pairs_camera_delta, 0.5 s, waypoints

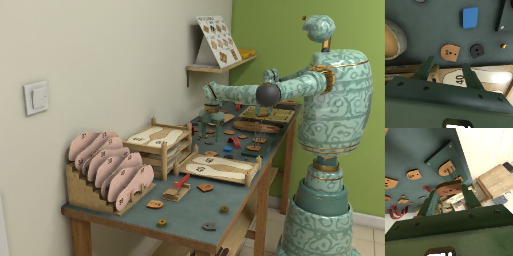R 354 -77 1949, -25 91 -33, 76 -3 -65, 58. L 82 42 1749, -2 95 30, 77 21 -61, 67. Base. Camera 645, 2 -95 -30

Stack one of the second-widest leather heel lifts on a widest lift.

R: position x=+1 y=+3 z=-18 rotation rx=+5.9 ry=-19.2 rz=+6.9 grip=-10 | L: position x=+0 y=+0 z=+1 | base forward=+0 left=+0 turn_left=+0.0
